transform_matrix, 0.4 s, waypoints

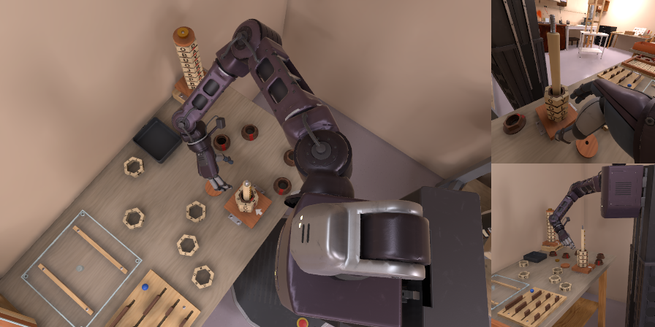R 266 -226 135, -58 -2 -82, -4 100 1, 61, tips 13 2 105, 20 77 106, 5 76 106, -9 33 55, -18 32 50. Base. Camera 177 49 1083, 5 -31 -95, -99 -14 0
matrix: -0.816 -0.040 -0.577 0.266 -0.037 0.999 -0.017 -0.226 0.577 0.007 -0.817 0.135; gripper: 0.061; thumb: 0.013 0.002 0.105; index: 0.020 0.077 0.106; middle: 0.005 0.076 0.106; ring: -0.009 0.033 0.055; little: -0.018 0.032 0.050
base: 0.000 0.000 0.000

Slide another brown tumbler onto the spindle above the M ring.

matrix: -0.793 -0.240 -0.560 0.221 -0.197 0.971 -0.137 -0.299 0.577 0.002 -0.817 0.109; gripper: 0.054; thumb: 0.013 0.007 0.105; index: 0.020 0.074 0.106; middle: 0.005 0.072 0.106
